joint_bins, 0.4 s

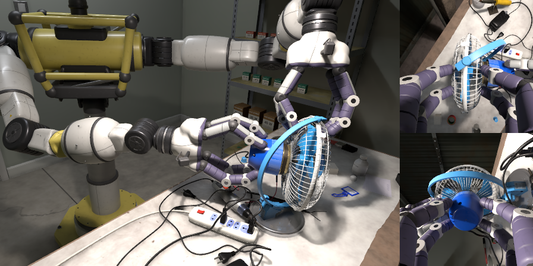R joints 56 -20 -59 61 -133 16 -8, 770 565 914, 39 92 -2, 0 -2 -100, 63, tips 30 -44 234, 29 44 234, -29 44 233, -29 -45 234. L joints 96 65 -68 81 -94 96 -95, 797 694 1004, 34 -7 -94, -34 -94 -5, 61, tips 30 43 233, 29 -43 233, -29 -43 233, -29 45 234. Torso joints 459. Camera 1392 280 1273, -89 18 -41, 17 98 5

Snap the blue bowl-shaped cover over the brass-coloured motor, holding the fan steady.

139 126 116 116 132 118 139 61 128 128 128 128 129 128 128 128 129 128 128 128 128 128 128 131 128 129 131 58 128 129 129 128 128 128 128 128 128 128 129 129 127
